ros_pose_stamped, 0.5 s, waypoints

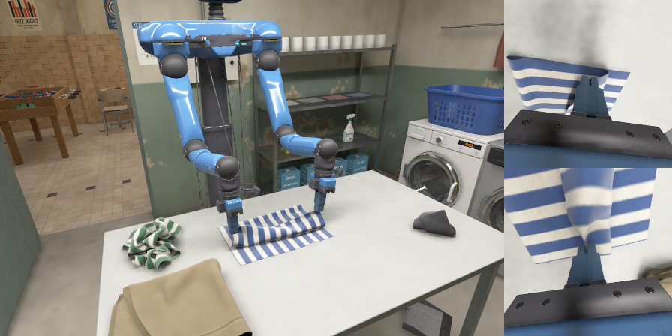R 589 -163 894, 9 0 -100, 100 0 9, 3. L 612 167 905, 11 -15 -98, 99 2 11, 2. Base. Camera 1393 -415 1476, -85 35 -39, 39 92 -3
right_pose: {position: {x: 0.5888, y: -0.1632, z: 0.8942}, orientation: {x: 0.705, y: 0.708, z: 0.032, w: 0.033}}
right_gripper: {position: 0.0026}
left_pose: {position: {x: 0.6122, y: 0.1669, z: 0.9054}, orientation: {x: 0.699, y: 0.709, z: -0.017, w: 0.093}}
left_gripper: {position: 0.0017}
base: {forward: 0.0000, left: 0.0000, turn_left: 0.000}

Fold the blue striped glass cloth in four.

right_pose: {position: {x: 0.5887, y: -0.1639, z: 0.8926}, orientation: {x: 0.705, y: 0.708, z: 0.030, w: 0.030}}
right_gripper: {position: 0.0021}
left_pose: {position: {x: 0.6119, y: 0.1661, z: 0.9035}, orientation: {x: 0.699, y: 0.709, z: -0.018, w: 0.093}}
left_gripper: {position: 0.0000}
base: {forward: 0.0001, left: 0.0001, turn_left: 0.000}
